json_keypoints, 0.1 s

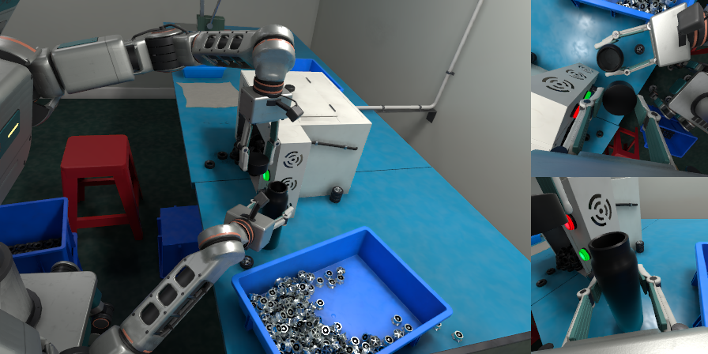R 726 74 873, 59 75 -29, 79 -62 1, 61. L 667 108 1000, -1 0 -100, -93 -37 1, 58. Camera 514 -601 1491, 20 78 -60, 98 -15 13
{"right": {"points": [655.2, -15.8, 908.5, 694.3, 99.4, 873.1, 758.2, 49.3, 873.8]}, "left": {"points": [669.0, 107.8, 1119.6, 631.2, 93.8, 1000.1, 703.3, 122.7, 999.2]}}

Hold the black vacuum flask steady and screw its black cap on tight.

{"right": {"points": [655.6, -15.9, 908.8, 698.4, 96.3, 873.4, 754.6, 52.2, 873.7]}, "left": {"points": [709.5, 74.3, 1110.8, 680.5, 56.3, 990.9, 738.1, 92.3, 990.8]}}
